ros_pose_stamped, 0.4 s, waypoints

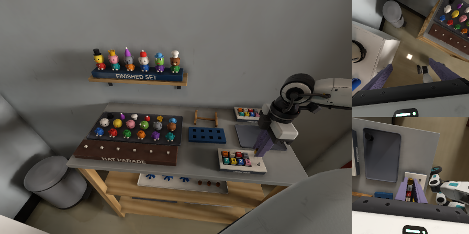R 281 -459 63, 0 0 -100, -83 56 0, 20. L 508 302 311, 0 0 -100, 0 -100 0, 128. Base. Head -29 42. Camera 143 -40 518, 65 -36 -67, -48 -88 0
right_pose: {position: {x: 0.2806, y: -0.4593, z: 0.0629}, orientation: {x: 0.472, y: -0.882, z: -0.001, w: 0.002}}
right_gripper: {position: 0.0198}
left_pose: {position: {x: 0.5082, y: 0.3021, z: 0.3112}, orientation: {x: -1.000, y: -0.001, z: 0.000, w: 0.000}}
left_gripper: {position: 0.1280}
base: {forward: 0.0000, left: 0.0000, turn_left: 0.000}
head: {pan: -0.500, tilt: 0.736}

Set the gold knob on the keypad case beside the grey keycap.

right_pose: {position: {x: 0.2808, y: -0.4597, z: 0.0599}, orientation: {x: 0.470, y: -0.883, z: -0.001, w: 0.002}}
right_gripper: {position: 0.0003}
left_pose: {position: {x: 0.5082, y: 0.3022, z: 0.3113}, orientation: {x: -1.000, y: -0.001, z: 0.000, w: 0.000}}
